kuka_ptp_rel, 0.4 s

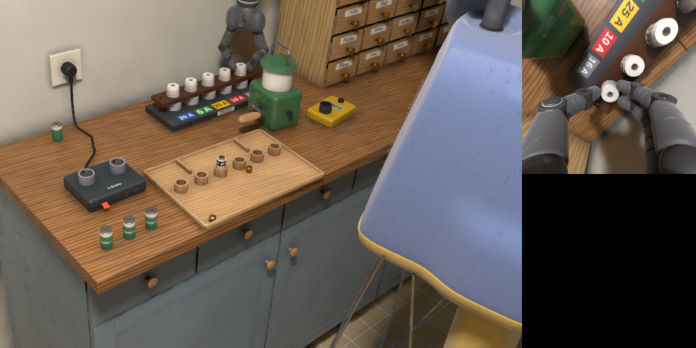R joints 118 42 -121 105 -73 16 130, 765 -282 955, 1 0 -100, 94 35 1, 27, tips 0 -26 176, 15 21 177, -15 27 179. Torso joints 630. Camera -201 1221 1817, 41 -71 -57, -83 -55 9

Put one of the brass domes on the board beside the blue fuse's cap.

PTP_REL {A1 1.25, A2 -2.76, A3 1.57, A4 0.30, A5 -0.58, A6 2.12, A7 0.89}
GRIP(29.2)
SET_index({index_x 0.0, index_y 3.7, index_z 0.9})
SET_middle({middle_x 0.0, middle_y -1.7, middle_z 0.0})
